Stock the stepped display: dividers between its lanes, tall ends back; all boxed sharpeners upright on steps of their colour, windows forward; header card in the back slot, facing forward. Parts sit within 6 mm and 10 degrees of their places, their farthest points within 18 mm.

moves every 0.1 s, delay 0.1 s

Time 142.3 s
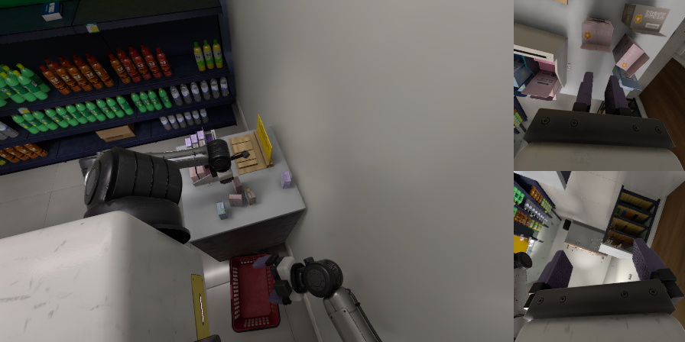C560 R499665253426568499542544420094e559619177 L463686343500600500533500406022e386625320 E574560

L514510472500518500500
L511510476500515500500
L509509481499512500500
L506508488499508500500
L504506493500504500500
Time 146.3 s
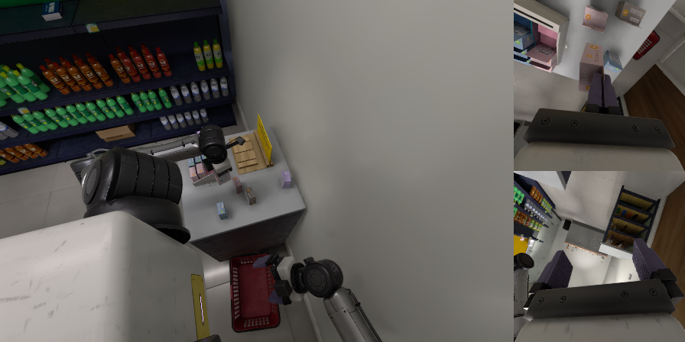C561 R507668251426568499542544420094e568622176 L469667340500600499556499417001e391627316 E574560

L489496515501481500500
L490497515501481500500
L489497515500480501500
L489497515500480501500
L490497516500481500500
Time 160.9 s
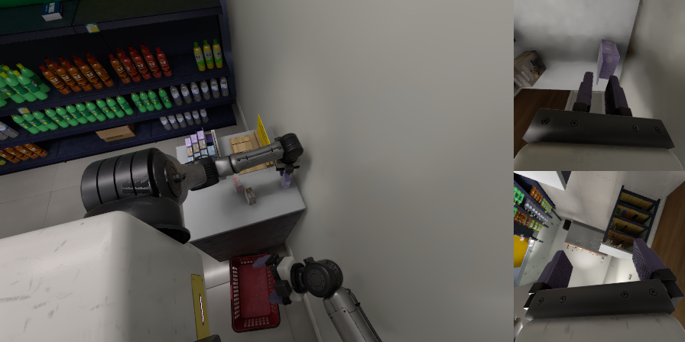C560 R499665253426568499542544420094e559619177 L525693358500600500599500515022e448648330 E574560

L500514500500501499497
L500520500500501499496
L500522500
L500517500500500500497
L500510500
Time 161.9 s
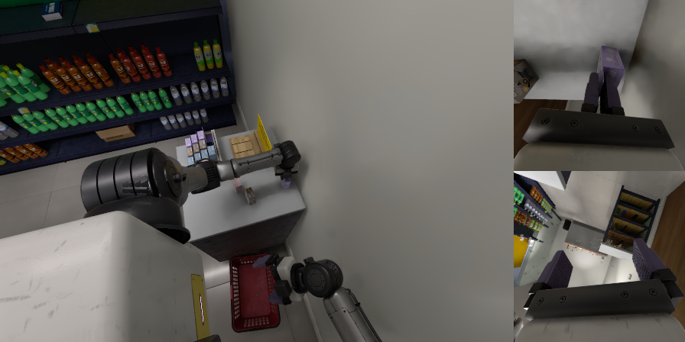C560 R499665253426568499542544420094e559619177 L525703358500600500599500514008e449649328 E574560

hold
L500500500
hold
L500499500
L499491501500501500500
L497482503500503500500
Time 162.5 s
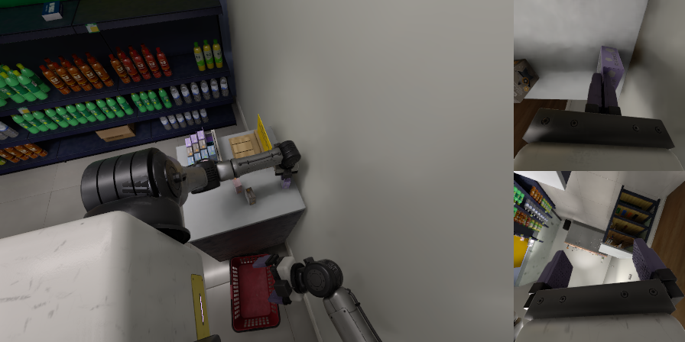C560 R499665253426568499542544420094e559619177 L525703358500600500599500514001e449649328 E574560

L491479507500509500500
L484479510500515500500e481487519
L480481512500518500500
L480483513500519500500
L481485513500520500500
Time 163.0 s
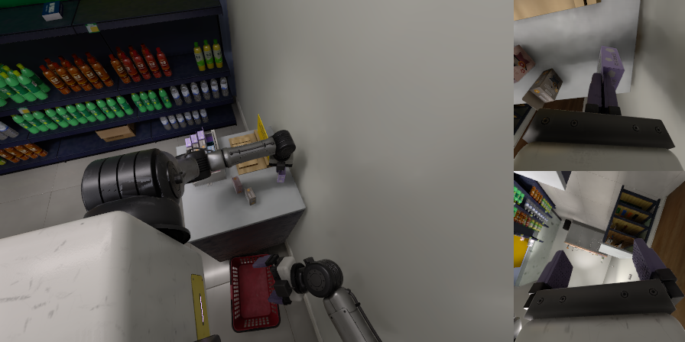C561 R507668251426568499542544420094e568622176 L525695361500600500600500491001e449647334 E574560

L481486513500520500500
L480487514500519500500
L480487513500519500500
L480488513500519501500
L481488513500519501500
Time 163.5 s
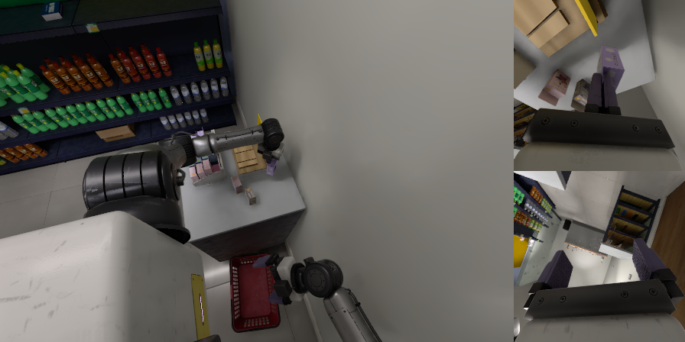C561 R507668251426568499542544420094e568622176 L515688368500600500590500456001e438638342 E574560

L481488513500519500500
L480488513500519500500
L480489513500519500500
L480488513499520500500
L480489513499520500500
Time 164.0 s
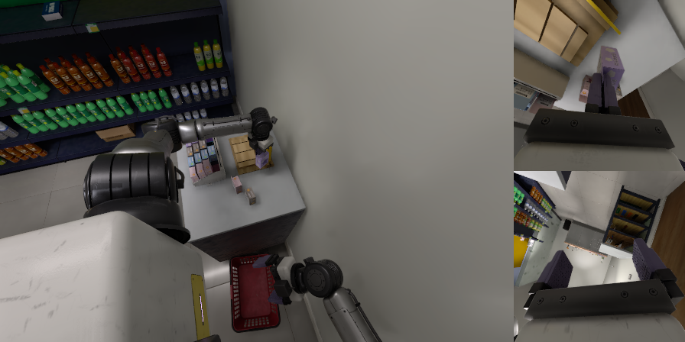C561 R507668251426568499542544420094e568622176 L504682375500600500569500427001e428627349 E574560

L480489513500519500500
L480490513501519500500
L481490513500519500500
L481490513500519501500
L480490513500519501500
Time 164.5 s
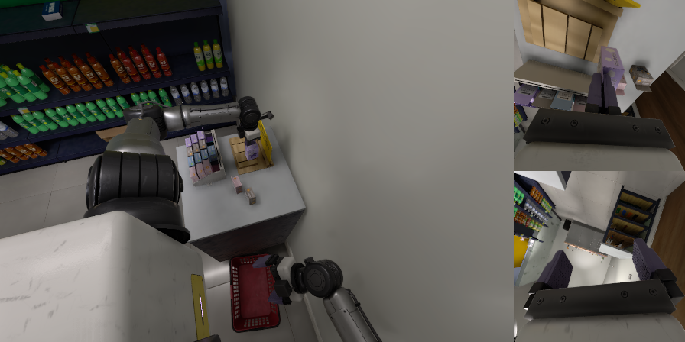C561 R507668251426568499542544420094e568622176 L495677381500600500542500409001e419616352 E574560

L480490513500519500500
L480491513500519500500
L480491513500519500500
L480491513500520500500
L480491513500520500500
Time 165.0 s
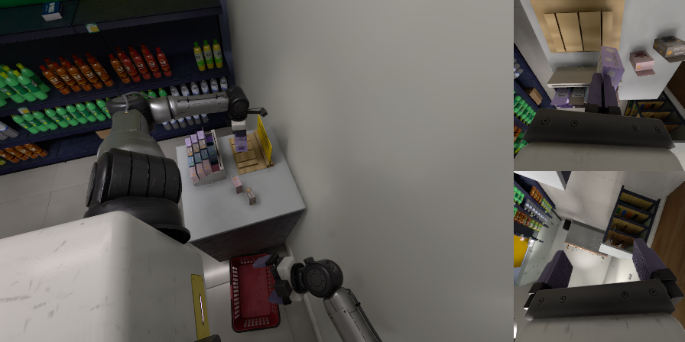C561 R507668251426568499542544420094e568622176 L483671388500600500504500400001e412608352 E574560

L481492513500519500500
L481492512500519500500
L480492513500519500500e490500493
L480493513500519501500e491506491
L481494513500519500500e493504493
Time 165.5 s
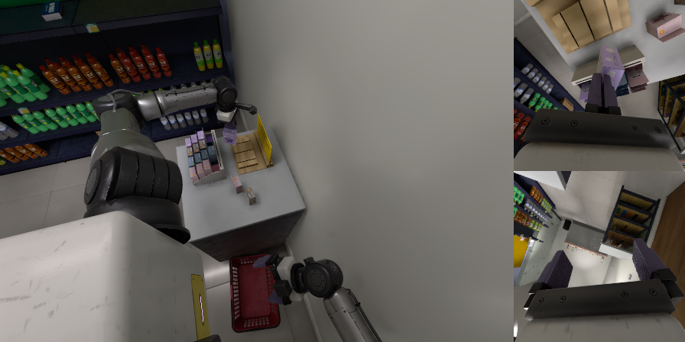C561 R507668251426568499542544420094e568622176 L473667395500600500471500404001e407605350 E574560

L481493513500520500500e493506492
L480493513501520500500e493505492
L480495512501519500500e495504494
L480495513500519501500e497506494
L481495513500519501500e497503496
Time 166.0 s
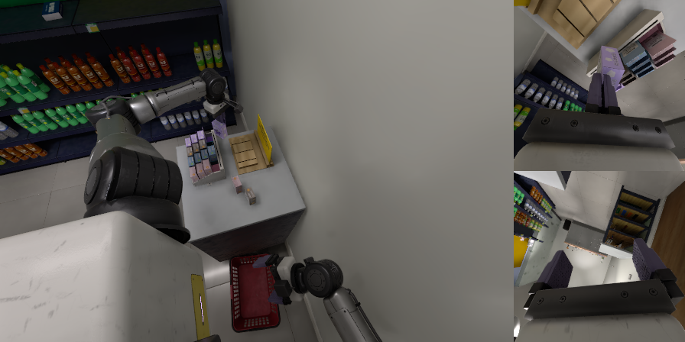C561 R507668251426568499542544420094e568622176 L463663401500600500440500420001e403608346 E574560

L481496513500520500500e496499497
L480497513500520500500e497503496
L480498513500519500500e498504496
L481501512500519500500
L481503512500519500500
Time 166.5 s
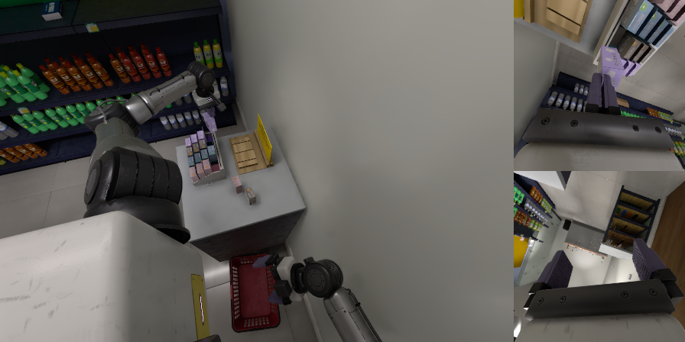C561 R507668251426568499542544420094e568622176 L452661408500600500415500447001e402609344 E574560

L484507511500516500500
L488509508500512500500
L492511505501508500500
L496510502501504501500
L499506501
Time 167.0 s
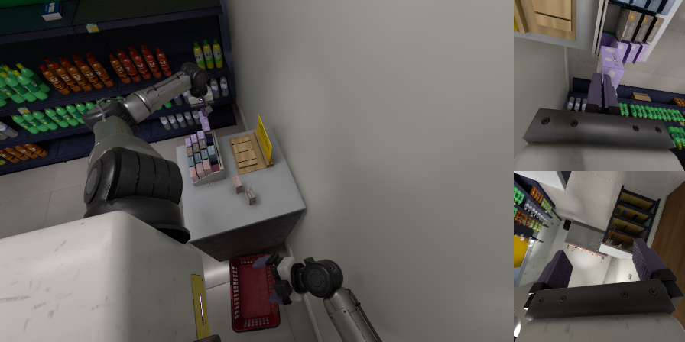C561 R507668251426568499542544420094e568622176 L445665413500600500404500470001e401608345 E574560

L500502501500500500500
hold
hold
L500507499
L500517499
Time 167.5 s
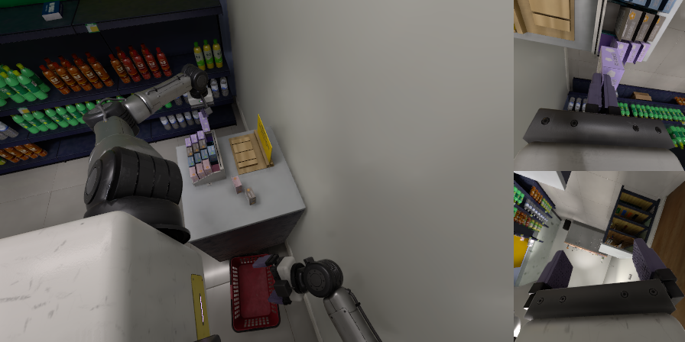C561 R507668251426568499542544420094e568622176 L444667413500600500404500471001e402608345 E574560

L500529498499500500500
L500537499
L500538500
L500533500
L500525500
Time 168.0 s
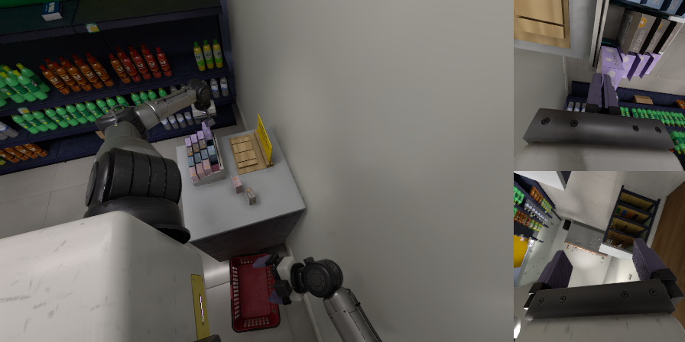C561 R507668251426568499542544420094e568622176 L444684413500600499404499471001e406614345 E574560

L500518500
L500512500
L500508500500500500521
L500504500
hold
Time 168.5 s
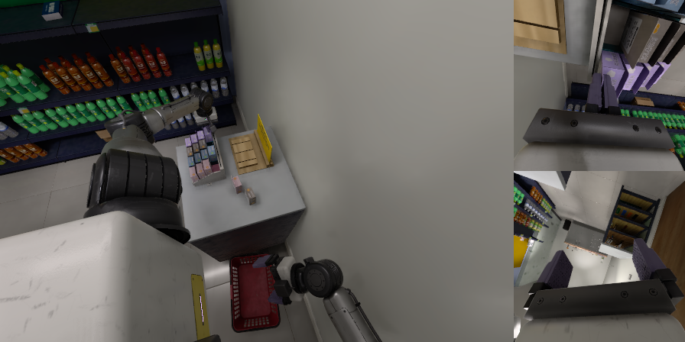C561 R507668251426568499542544420094e568622176 L444692413499600499404499472001e409618345 E574560

hold
hold
hold
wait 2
L500491500
L501482498
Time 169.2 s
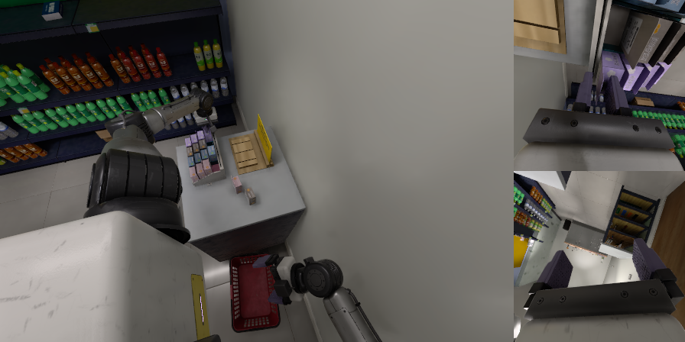C561 R507668251426568499542544420094e568622176 L444692413499600499404499471022e409618345 E574560

L505473491
L511471481500499500500
L519479467500498500500
L525490458500497500500
L528498453500497500500
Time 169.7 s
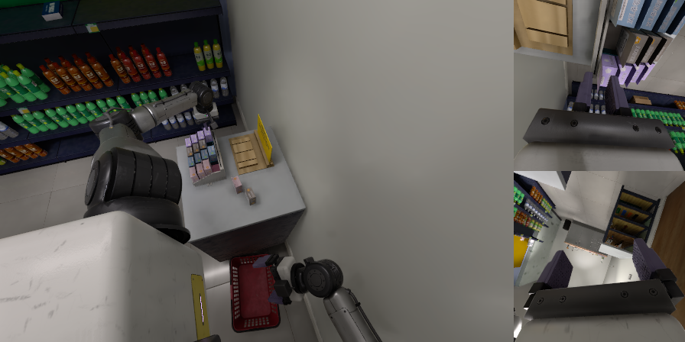C561 R507668251426568499542544420094e568622176 L447680407499600500404499471022e402614341 E574560

L529501452500497499500
L528503452
L528504452499498500500
L528505453499497500500e502515489
L528506453500497500500e504517489
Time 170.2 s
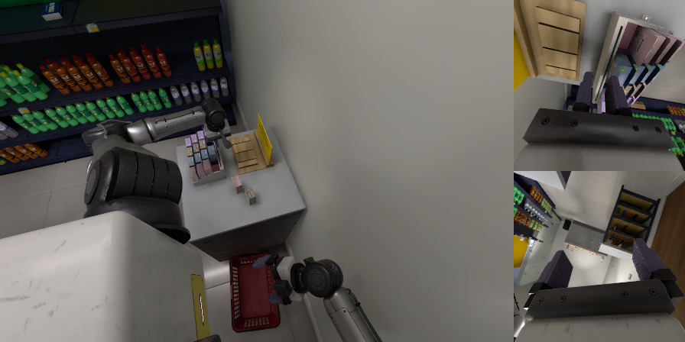C561 R507668251426568499542544420094e568622176 L462680383500600500406500466022e398618334 E574560

L528508452500497499500e506518490
L528509453e509518491
L528511454499498500500e512520492
L528512455499497500500e515522491
L526515456500497500500e516524489
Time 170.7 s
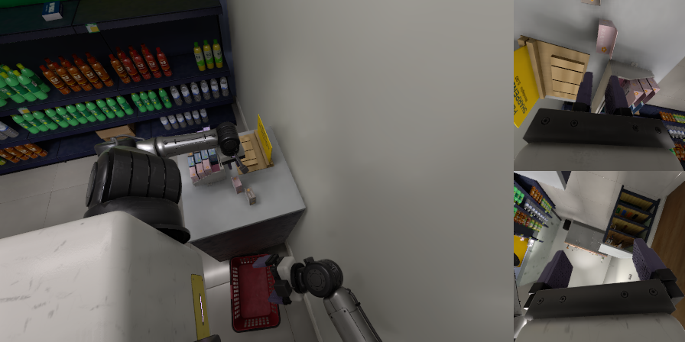C561 R507668251426568499542544420094e568622176 L479684355500600500408500461022e402628329 E574560

L524516459500498500500e516523487
L520518466e515521487
L515518475499499500500
L508515486
L503510494
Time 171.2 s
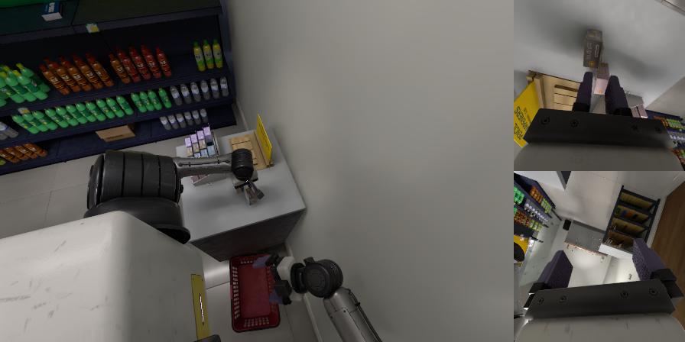C561 R507669251426568499542544420094e568622176 L490693336500600500409500458022e410640323 E574560

L500505499
L500502500
hold
hold
L500507500500499499500
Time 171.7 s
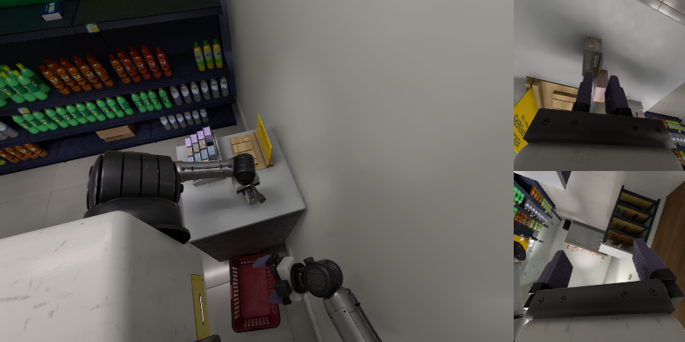C561 R507668251426568499542544420094e568622176 L491696334500600500409500458022e411641322 E574560

L500514501500499499497
L499520500
L500521501
L500517500501500500497
L500511500
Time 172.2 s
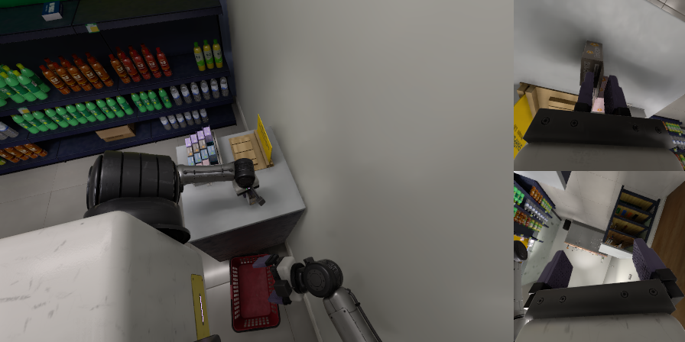C561 R507668251426568499542544420094e568622176 L491704335500600500410500457016e412642320 E574560

L500505500500500500497
hold
L500500500500500500497
hold
L499500500500500500497
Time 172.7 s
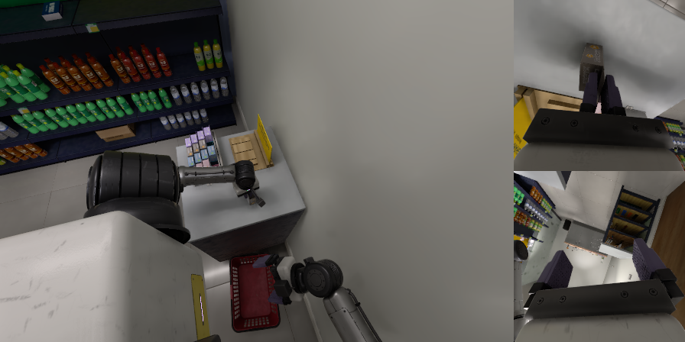C561 R507668251426568499542544420094e568622176 L491706335500600500410500457010e412643320 E574560

hold
L500500500500500500497
hold
L500498500
L500490500
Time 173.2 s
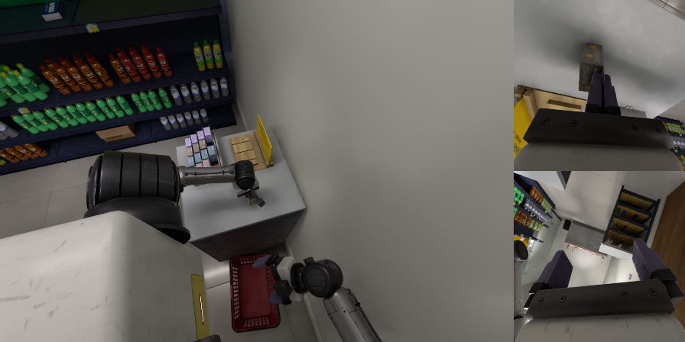C561 R507668251426568499542544420094e568622176 L491706334500600500410500457001e412643320 E574560

L500479500e497497503
L500464501e495493506
L500452501500499500500e494490510
L497449506500493500500e494490509
L494453509500487500500e495493505
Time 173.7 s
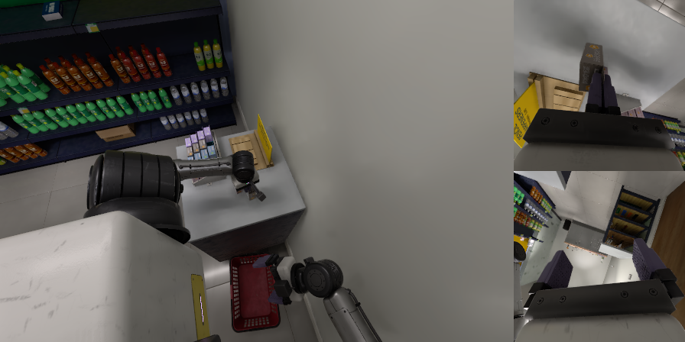C561 R507668251426568499542544420094e568622176 L491689335501600500410501455001e410640322 E574560

L492463512500483500500e496497500
L491473514500481500500e497499498
L490480515499480501500e494492505
L490484515500480501500e491482514
L490486516500481500500e490482514
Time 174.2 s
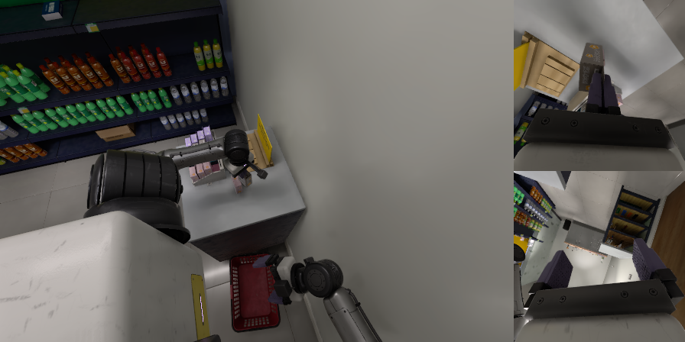C561 R507668251426568499542544420094e568622176 L486673342500600500430500429001e407637324 E574560

L490488515500481500500e491484511
L491490514500481500500e492487508
L491491515500480500500e494493501
L491492515500480500500e495497498
L490493514500481500500e493491503
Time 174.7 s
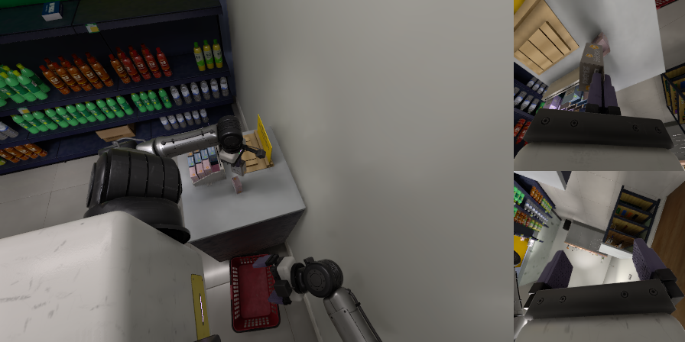C561 R507668251426568499542544420094e568622176 L482667349500600500456500410001e403629329 E574560

L490493515500481500500e494492503
L490493515500481500500
L491494514500480500500e498500497
L491495514500480500500e495492502
L490495515500481501500e495493502
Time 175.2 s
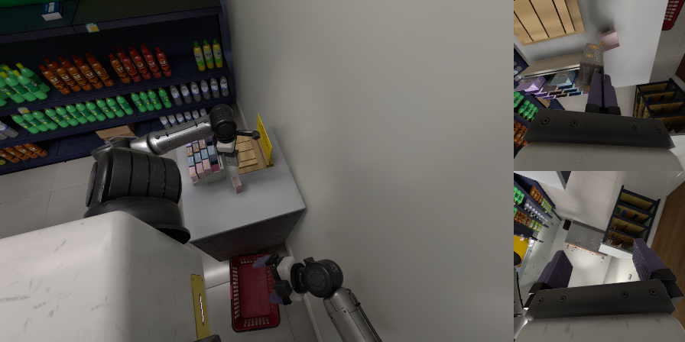C561 R507668251426568499542544420094e568622176 L476663357500600500495500400001e400627328 E574560

L490496515500481500500e498500498
L491497514500481500500
L490496514501481500500e498498500
L491496515501481500500e495491504
L490497515500480500500e497494502
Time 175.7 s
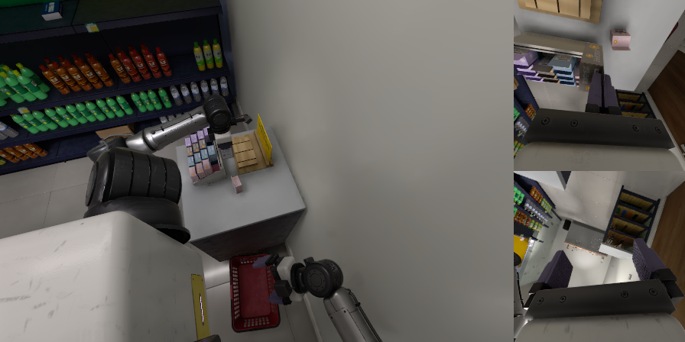C561 R507668251426568499542544420094e568622176 L471661364500600500526500404001e399626328 E574560

L491497515500480500500
L491498514500481500500
L491498515500481500500e501502499
L490498515500481500500e497492504
L490498515500481500500e497492504
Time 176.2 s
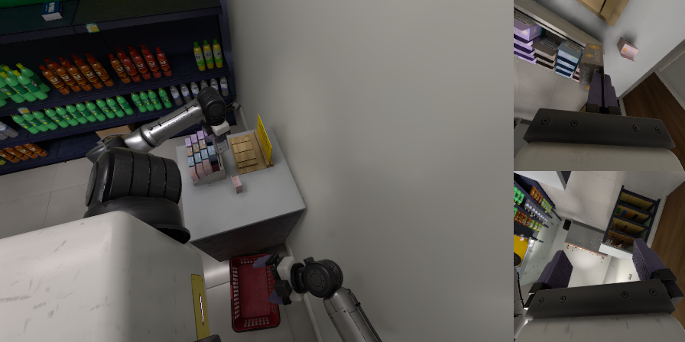C561 R507668251426568499542544420094e568622176 L466660373500600500562500422001e398626328 E574560

L490499515500480501500e500499501
L491499514500480500500
L491499514500481500500
L490500515500481500500e501501501
L490500515501481500500e497492505
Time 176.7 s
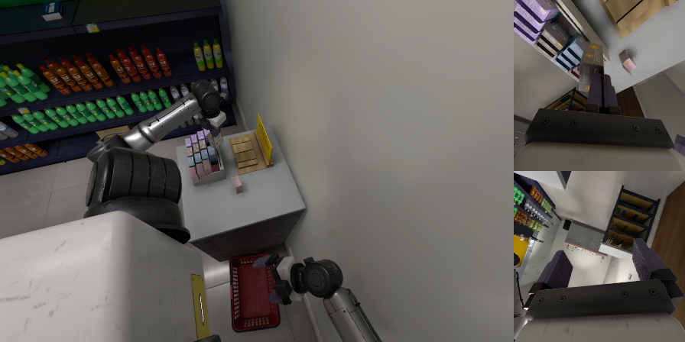C560 R499666253426568499542544420094e559619177 L454656382500600500584500445001e391622330 E574560

L490500515501481500500e497493505
L490500515500480500500
L491500514500480500500
L491501514500481500500
L490502515500481500500
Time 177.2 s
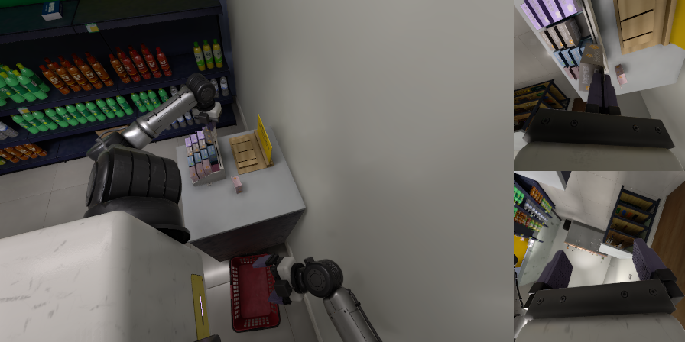C561 R507668251426568499542544420094e568622176 L455659389500600500598500483001e399624330 E574560

L491502515500481500500
L491502514500481501500e503499504
L491503513500482501500e498491506
L492504512500484500500e498492505
L494504510501487500500
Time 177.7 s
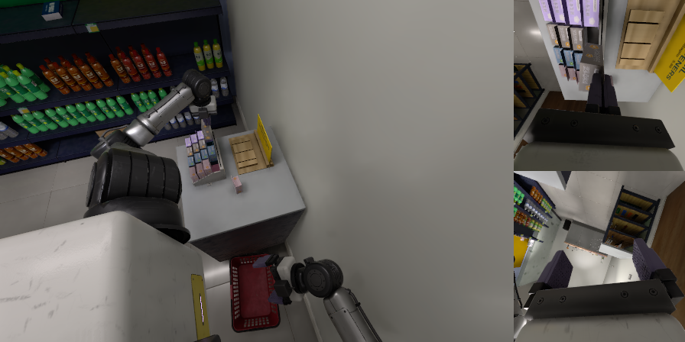C561 R507668251426568499542544420094e568622176 L451661396499600500599501514001e401624332 E574560

L496505506501491500500
L498504503500495500500
L499503502
hold
L500500500
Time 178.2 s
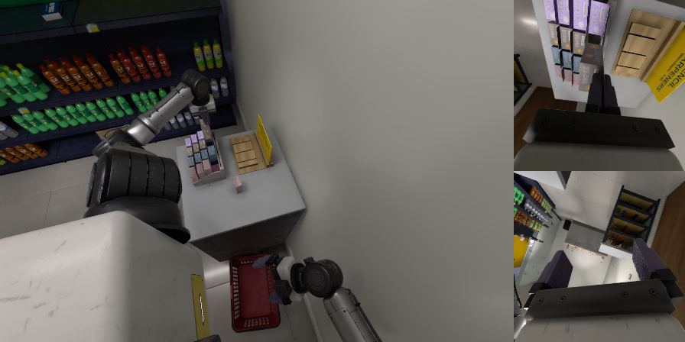C561 R507668251426568499542544420094e568622176 L449663399500600500596501529001e402624333 E574560

hold
L500501500
L499506499
L499514499
L499525499
L500533499501500499500
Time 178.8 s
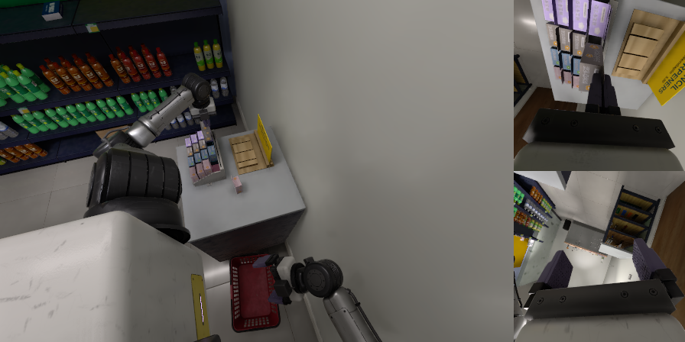C561 R507668251426568499542544420094e568622176 L448666399499600500596501528001e402625332 E574560

L500537499
L500537499
L500532500
L500526501
L500520500
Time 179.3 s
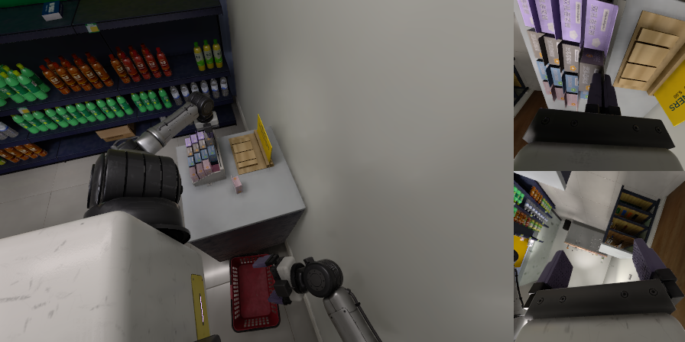C561 R507668251426568499542544420094e568622176 L448686398500600501596500528001e405631329 E574560

L500514500
L500509500
L500506500500500500521
hold
L500501500
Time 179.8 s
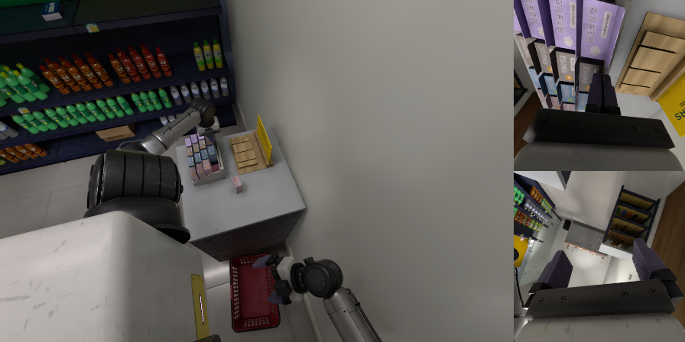C561 R507668251426568499542544420094e568622176 L448691398500600501596500528001e407633328 E574560

hold
hold
hold
hold
hold
L500490500
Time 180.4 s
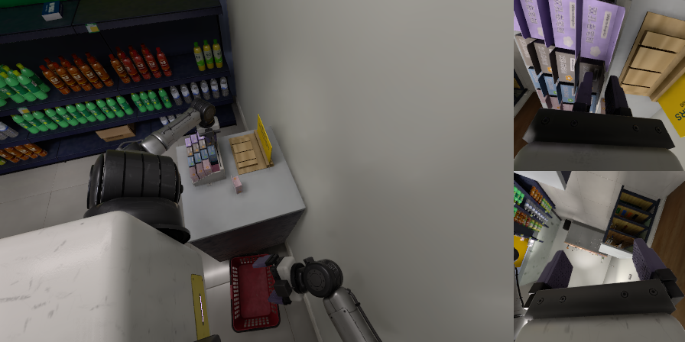C561 R507668251426568499542544420094e568622176 L448692398500600501596500528022e407634328 E574560

L500480499500501500500
L501472497500505501500
L503471494500510500500
L505479491500515500500e488487503
L506490490499519500500
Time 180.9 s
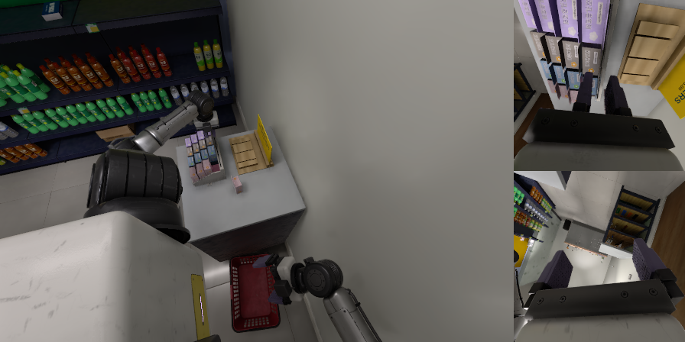C561 R507668251426568499542544420094e568622176 L449680397500600501598500518022e404630329 E574560

L506496489499520500500
L506497489500520500500
L506499488500520500500
L506499488500519500500
L506500489500519500500
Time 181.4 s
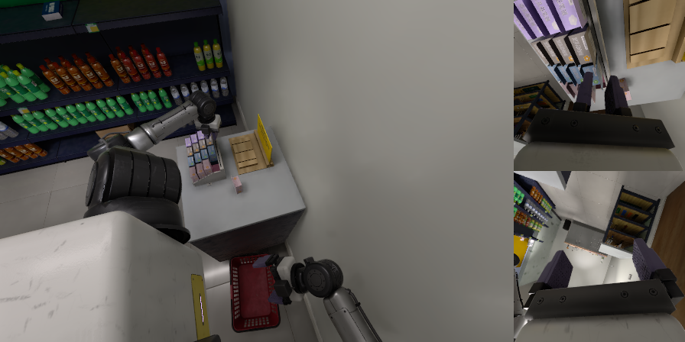C561 R507668251426568499542544420094e568622176 L453678391500600500598500482022e399625329 E574560

L506500489500520500500
L506501489500520500500
L506501489500519500500
L507501489499519500500
L506501489499520500500
